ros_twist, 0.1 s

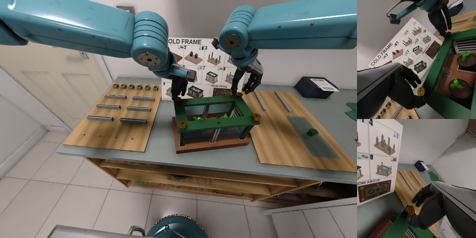R 589 -188 988, 0 0 -100, 35 -94 0, 32, tips 15 23 124, 24 70 125, 7 71 125. L 534 43 987, 0 -1 -100, -96 27 0, 33, tips 15 -23 125, 24 -71 126, 6 -71 125. Base. Head 6 49. Camera 190 8 1256, 66 7 -75, 10 -100 0

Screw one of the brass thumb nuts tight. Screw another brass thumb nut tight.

right_twist: {linear: {x: 0.000, y: 0.000, z: 0.000}, angular: {x: -0.01, y: 0.00, z: 1.68}}
right_gripper: {position: 0.032}
right_thumb: {thumb_x: 0.000, thumb_y: 0.000, thumb_z: 0.000}
right_index: {index_x: 0.000, index_y: 0.000, index_z: 0.000}
right_middle: {middle_x: 0.000, middle_y: 0.000, middle_z: 0.000}
left_twist: {linear: {x: 0.000, y: 0.000, z: 0.000}, angular: {x: 0.00, y: 0.00, z: 0.00}}
left_gripper: {position: 0.033}
left_thumb: {thumb_x: 0.000, thumb_y: 0.000, thumb_z: 0.000}
left_index: {index_x: 0.000, index_y: 0.000, index_z: 0.000}
left_middle: {middle_x: 0.000, middle_y: 0.000, middle_z: 0.000}
cmd_vel: {linear: {x: 0.000, y: 0.000}, angular: {z: 0.00}}
head: {pan: 0.00, tilt: 0.00}
